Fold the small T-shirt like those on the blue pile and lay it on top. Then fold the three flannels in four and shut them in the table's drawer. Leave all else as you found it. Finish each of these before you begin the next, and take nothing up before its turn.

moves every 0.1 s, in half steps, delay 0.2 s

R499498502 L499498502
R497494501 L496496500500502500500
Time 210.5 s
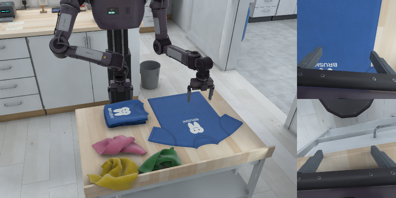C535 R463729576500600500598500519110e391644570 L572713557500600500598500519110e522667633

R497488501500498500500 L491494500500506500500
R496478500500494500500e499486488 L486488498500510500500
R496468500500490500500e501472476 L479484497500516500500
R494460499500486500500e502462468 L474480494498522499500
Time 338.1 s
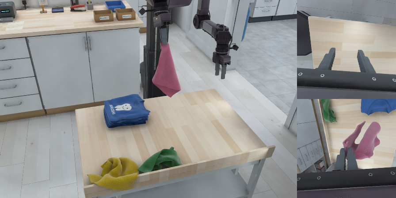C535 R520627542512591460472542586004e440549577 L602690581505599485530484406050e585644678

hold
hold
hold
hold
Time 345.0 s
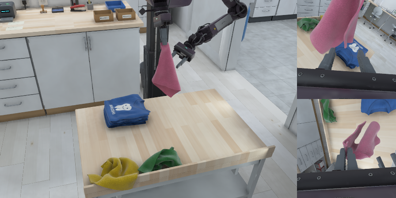C535 R520627542512591460472542586004e440549577 L533666570437533429422470555050e635624665

L495502496
L491504490
L488506485
L484506480
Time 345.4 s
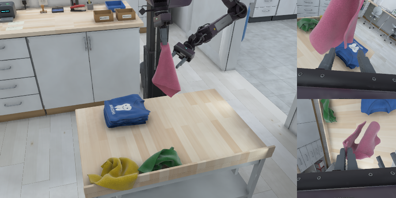C535 R520627542512591460472542586004e440549577 L532666570437533429422470555050e634624665

L481508476
L479510476
L479510476
L479508476
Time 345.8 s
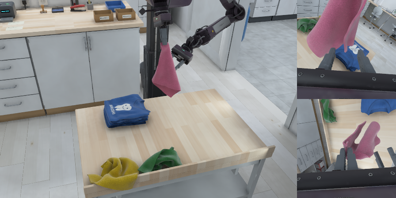C535 R520627542512591460472542586004e440549577 L528668564437533429422470555050e629627659

L481508476
L484508480
L486506485
L491504490
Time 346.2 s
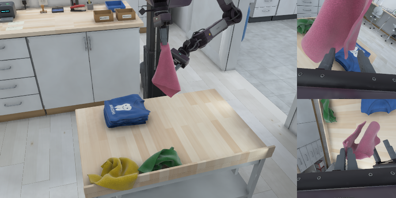C535 R520627542512591460472542586004e440549577 L524670558437533429422470555050e624629654

L493502495
hold
L499498502
hold
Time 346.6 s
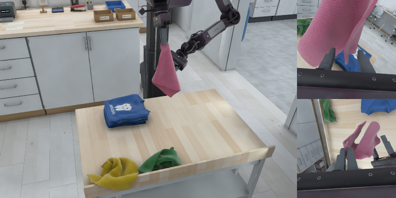C535 R520627542512591460472542586004e440549577 L521671556437533429422470555050e622630653

hold
L501500503500500500460
L501500503500500500460
L501498503500500500460
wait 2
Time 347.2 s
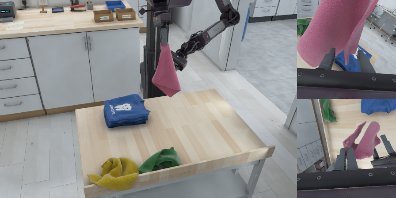C535 R520627542512591460472542586004e440549577 L521672556437533429422470555050e621630653

L501498503500500500465
hold
hold
hold
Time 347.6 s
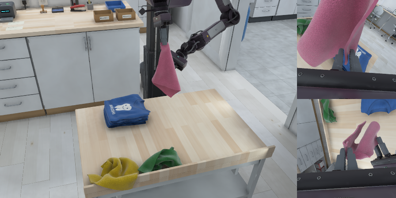C535 R520627542512591460472542586004e440549577 L521672556437533430422470555010e621630653

hold
hold
hold
hold
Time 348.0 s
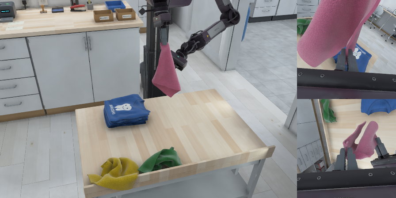C535 R520627542512591460472542586004e440549577 L521671556437533430422470555003e621630653

hold
R501500504 L503498503499502497500
R502500505 L506498506498502495500
R504504508 L512498508499504489500
R505506510502502501500 L518498508499506485500
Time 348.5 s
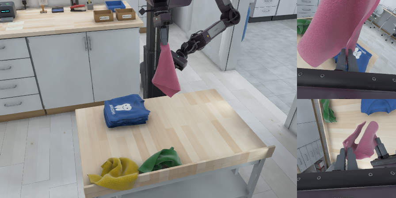C535 R520627542512591460472542586004e440549577 L522671556437534430422471556003e622630652

R504508512 L522498510498508480500
R506510513 L525498513497510478500
R506512515502500501500 L529496514497512473500
R506514515 L533496516496512469500
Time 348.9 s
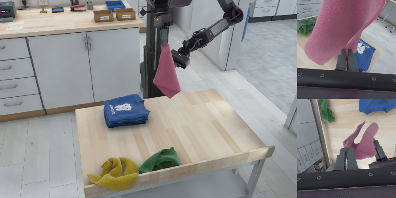C535 R521629544512591461472541587004e441550577 L525671557438541433422481560003e625627652

R507516517504502499500 L535496516497512467500
R509516518 L536496519497514467500
R509516518504502501500 L538496518497516467500
R506518519 L540496518497514465500
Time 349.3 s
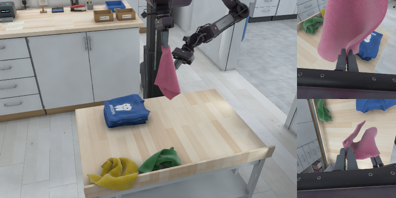C535 R522633546512592463473539588004e443551575 L533671560443553437426501567003e632621650

R506520519502502501500 L540496518497514465500
R506520519504502501500 L540496520497514465500
R507518522 L540494518497514467500
R508518520504502499500 L536494517498514470500
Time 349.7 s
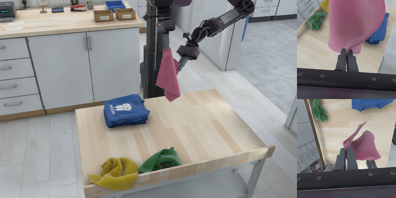C535 R524637550510593464473537589004e446552574 L541670564452565441436520574003e638614648

R506518519 L536494517497512472500
R506518519 L535494516498510474500
R505520521502500501500 L534496518506506477500
R505522521504500501500 L533496522512504479500
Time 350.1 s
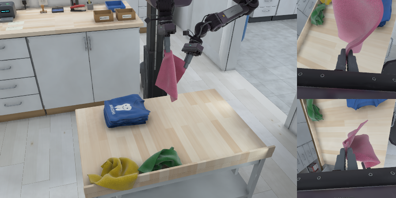C535 R525642554510594467474535590004e448554572 L550669567462573444450535579003e642608647

R507524523504500501500e522506491 L535494523514502477500
R507526523504500501500e522504491 L538494526514502477500
R507528528504500501500 L539494528516502478500
R507530530504502499500 L541494529516502478500
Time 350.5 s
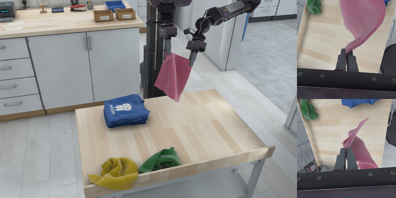C535 R527648558509595469473532591004e453555570 L559668572475584452459536584003e643603644

R507532530504502501500 L538492530516502478500
R507530530506500502500 L536492530516502478500
R507528528 L536492530514500479500e491474465
R505528527504500499500 L534492529513500481500e495464465
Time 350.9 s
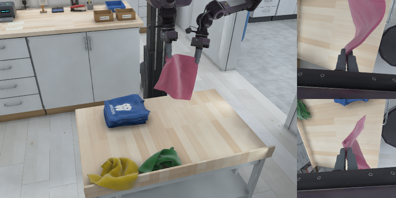C535 R528655564508596472473529592004e458559568 L568666578489592462466532588003e642600639

R505526527 L533492528513502481500e495462466
R504524525504500501500 L529492525512502483500e494458468
R504520520 L522494522511500487500e493464472
R502518518 L519496519508500490500e496472482
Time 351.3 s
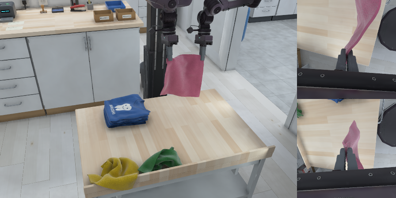C535 R530661570508596474473527592004e461563566 L575665584501595470471529591003e641592632

R504512514502500501500 L514496513505502493500e497482490
R503506510 L507496509504502495500e499484491
hold
hold
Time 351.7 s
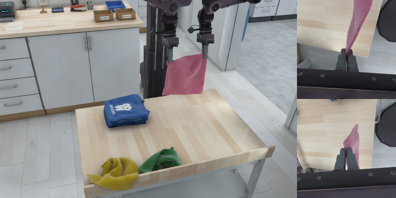C535 R531664572507597475472526593004e464564566 L578664586507596474472527592003e641588630

L499498504
hold
hold
hold
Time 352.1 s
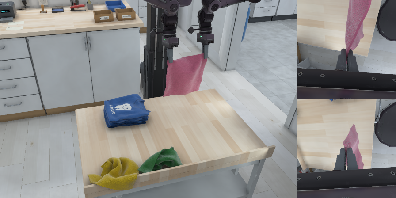C535 R531664572507597475472526593004e464565566 L579664586507596475473526593003e641586629

R497498503
hold
hold
hold
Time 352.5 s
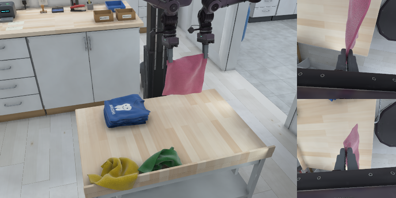C535 R530664572507597475472526593004e464564566 L579664586507596475473526593003e641586629

hold
hold
hold
hold
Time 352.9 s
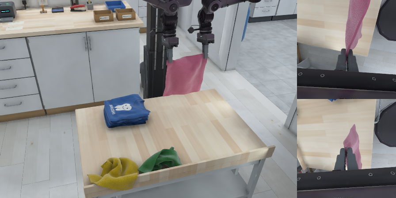C535 R530664572507597475472526593004e463564566 L579664586507596475473526593003e641586629

hold
hold
hold
hold
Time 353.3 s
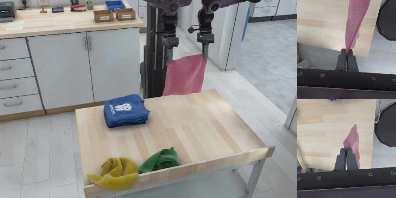C535 R530664572507597475472526593004e463564566 L579664586507596475473526593003e641586629

hold
hold
hold
hold
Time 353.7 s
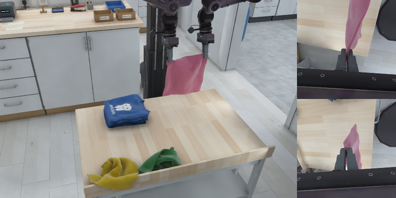C535 R530664572507597475472526593004e464564566 L579664586507596475473526593003e641586629

hold
hold
hold
hold
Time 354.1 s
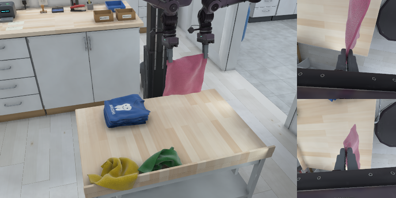C535 R530664572507597475472526593004e464564566 L579664586507596475473526593003e641586629

hold
hold
hold
hold
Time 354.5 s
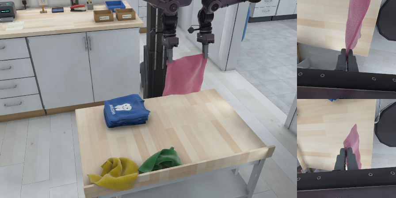C535 R530664572507597475472526593004e464564566 L579664586507596475473526593003e641586629

hold
R499504502 L500502500
R498508499 L501506498502500501500e499490496
R499514496502500501500 L502510494e500484494
R498520493504502501500 L505512491502500501500e499488496
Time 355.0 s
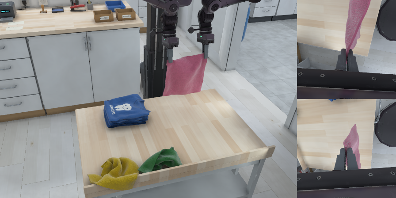C535 R530665572507597475472526593004e463565566 L579665586507597475473526593003e641586629

R499526491 L506516489504502501500e498488495
R501530490504500501500 L505520487504502501500e497482490
R501532490 L505522485504500501500e494480487
R502530488504500499500 L507522486504500501500e492480487
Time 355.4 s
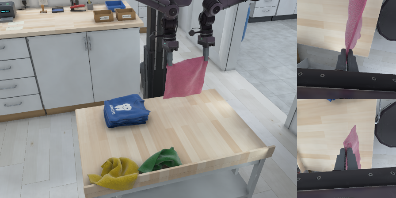C535 R530670570506597477473524593004e464568565 L580668584507597477473524593003e640582627

R502530488504500499500 L507520486504500501500
R500528487504500501500 L505520485
R503524486504500501500 L505520485504500501500
R505524485 L506520483
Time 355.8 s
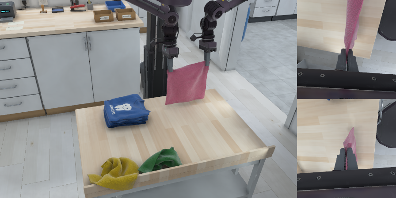C535 R531677567506598480472521594004e465572565 L581673580506598480472521594003e639581625

R506524483504500501500 L507522481504502501500
R507526481504500501500 L505524479
R508526477504502501500 L506526477504500501500
R506526477504502501500e518510498 L508526477
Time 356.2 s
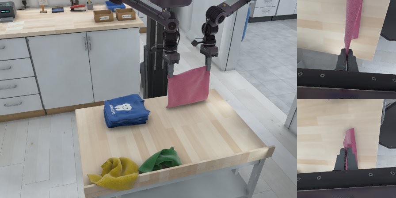C535 R532683563505598482472519594004e467575565 L583678575505598482473518594003e637583624

R507526475504500499500e520508498 L509528475504500501500e486522493
R507526473504500499500 L509528474504500501500
R507526473504500501500 L507528473504500501500
R507526473504500501500 L507528473
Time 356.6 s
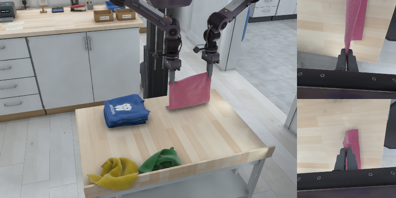C535 R534689557505599485473516595004e470577565 L584685569504599485472515595003e634587622

R507526473504500501500 L509528474504500501500
R509524474504500501500 L507526473504500501500
R509524474 L507526475504500501500
R507522473502500501500 L508526477
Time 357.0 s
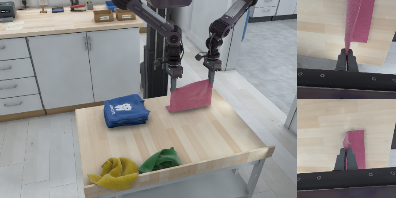C535 R536695550504599488472513595004e475581565 L586691562503599488472513595003e629589619

R506520477504500501500 L508522477502500501500
R507518479 L507520479502500501500
R507514481502500501500 L507518481502500501500
R504514482 L503516484502500501500
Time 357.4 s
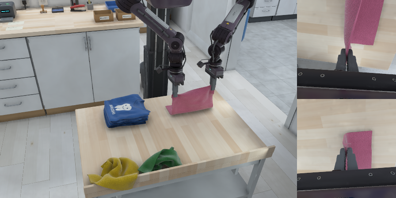C535 R537700545503599490472511595004e478583566 L588697557503599490472511595003e625591617

R505512487502500501500 L505514487502500501500
R503508491 L503510491
R501504492 L502506494502500501500
R501502498502500501500 L501502498
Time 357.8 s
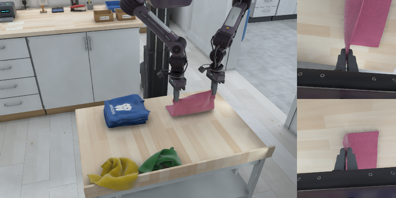C535 R539703540503600491472509596004e482586566 L589701553503600491472509596003e620594615

R499500502
R499500502
hold
hold
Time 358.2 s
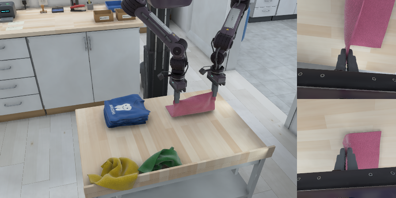C535 R539704539502600492472509596004e484587567 L589702552502600492472508596003e619594614

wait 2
R498498506 L500500506
R497500508498500499500 L499502510498500499500
R497504509496500499500 L497506514496500499500
R495506515494500498500 L495508520494500498500
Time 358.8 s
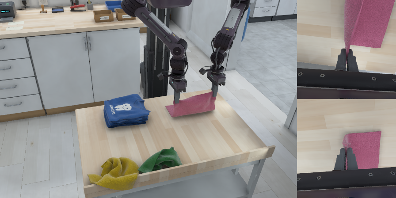C535 R539705539503600491472509596004e483587567 L589702552502600491472509595003e619594614

R496508518494500498500 L494510523492500497500
R495510520492500497500 L493512525492500497500
R493512519491500497500 L493514527492500497500
R493514521491500497500e497506501 L494514530491500497500
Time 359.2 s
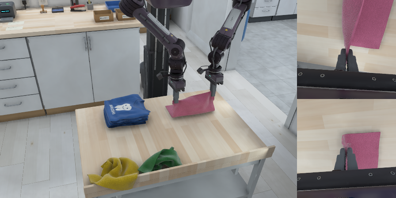C535 R538707542504599486472514595004e480588567 L588705557504599486472514595003e623596617

R493514521490500499500 L492516529490500499500
R495514521491500497500 L493518527490500499500
R495514520491500497500 L495518526491500497500
R494514517491500497500 L494516523491502497500
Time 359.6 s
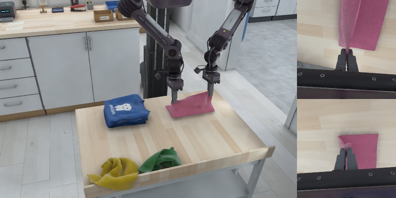C535 R537710546506598480472521594004e479589567 L587708562506598480472521594003e626597620

R495516515491500497500 L492518523491502497500
R495518515491500497500e493524508 L493520521491500497500
R494520517491500497500e488530511 L495522520491500497500
R494522517489502496500e492530510 L495526521491500497500
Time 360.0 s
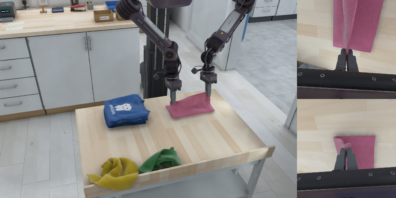C535 R536714550508596473473528592004e477593568 L585713567508596473473528592003e628600623

R494524517489500496500e499526510 L493528521488500498500
R497526516491500497500e495530513 L495528521488500498500
R497524514491500497500e490534516 L495526521491500497500
R495524515490500499500 L496526518491500497500
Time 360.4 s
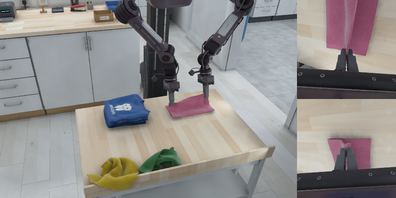C535 R535720553510594466474535590004e475599571 L584719571510593466474536590003e628604625

R495520513491500497500 L495522515492500497500
R497516509492500497500 L495518513494500498500
R498510506494500498500 L497514509494500498500
R498508506496500499500 L497510508
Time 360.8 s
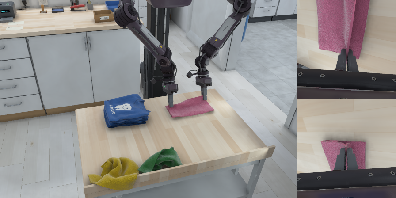C535 R534724555512591461474541588004e474603572 L583724574512592461474540588003e626606626

R499504504
hold
hold
R499496502500500500526 L501496503500500500527
